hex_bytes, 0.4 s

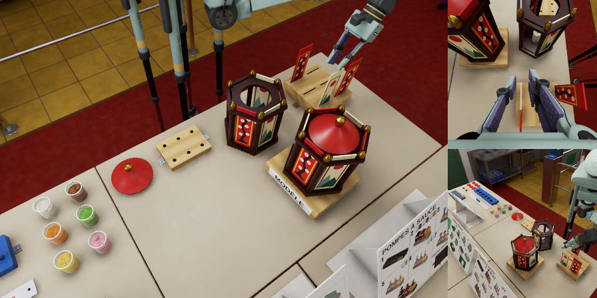R 368 643 756, -44 85 -30, -57 0 82, 24. Base. Camera 902, 1 84 55, 100 -2 0

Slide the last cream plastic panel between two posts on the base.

60F80791380F7FC7F9CCC800800800
